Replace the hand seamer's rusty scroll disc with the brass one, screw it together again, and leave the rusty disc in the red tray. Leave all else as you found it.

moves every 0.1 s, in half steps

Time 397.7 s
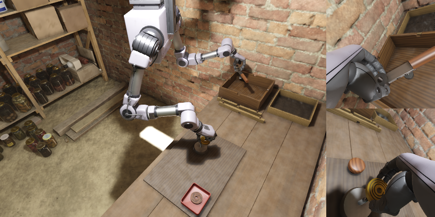C542 R541719428500600499597500522047t515515625i523577626m505577625r488543555l472540550e443671444 L625697571501600493401500484022t516472624i522435625m505435624r488457556l472460551e524675583

R460506509501492501500 Lt503472490
R483502502
R496500501
hold
hold
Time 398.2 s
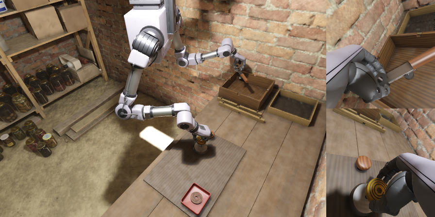C542 R538719429500600500597500525047t515515625i523577626m505577625r488543555l472540550e437668442 L625697571502600493401500484022t516472624i522435624m505435624r488457556l472460551e524675582

R500508500503498495500
R497516500503498489500
R494518500503500489500
R497516500502502490500
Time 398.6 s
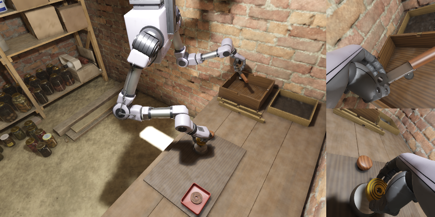C542 R537722429505600502597494525047t515515625i523577626m505577625r488543555l472540550e435666441 L625697571501600493401500484022t516472624i522435624m505435624r488457556l472460551e524675582

R499514499502502493500
R497514500500500497500
R499510499
R500508500
